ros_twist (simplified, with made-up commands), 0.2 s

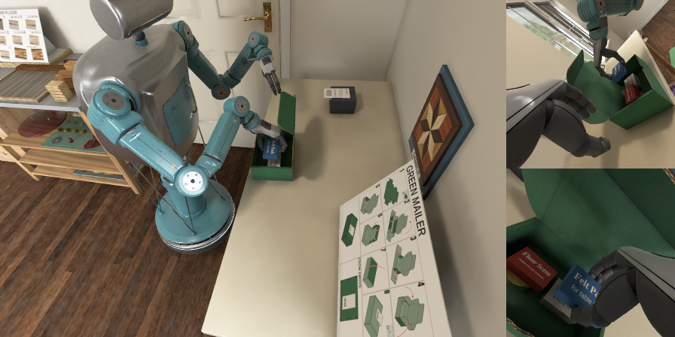R 498 -34 844, -1 0 -100, 100 10 -1, 48, tips 15 15 124, 21 78 125, 4 79 125. L 466 237 917, 34 -25 -91, -37 85 -37, 46, tips 15 -16 125, 21 -78 125, 4 -78 126. Base. Camera 665 -751 1561, -22 63 -74, 97 23 -10

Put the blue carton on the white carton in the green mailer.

right_twist: {linear: {x: 0.031, y: 0.003, z: -0.116}, angular: {x: 0.00, y: 0.00, z: 0.00}}
right_gripper: {position: 0.034}
right_thumb: {thumb_x: 0.000, thumb_y: 0.000, thumb_z: 0.000}
right_index: {index_x: 0.000, index_y: 0.000, index_z: 0.000}
right_middle: {middle_x: 0.000, middle_y: 0.000, middle_z: 0.000}
left_twist: {linear: {x: 0.000, y: 0.000, z: 0.000}, angular: {x: 0.00, y: 0.00, z: 0.00}}
left_gripper: {position: 0.046}
left_thumb: {thumb_x: 0.000, thumb_y: 0.000, thumb_z: 0.000}
left_index: {index_x: 0.000, index_y: 0.000, index_z: 0.000}
left_middle: {middle_x: 0.000, middle_y: 0.000, middle_z: 0.000}
cmd_vel: {linear: {x: 0.000, y: 0.000}, angular: {z: 0.00}}
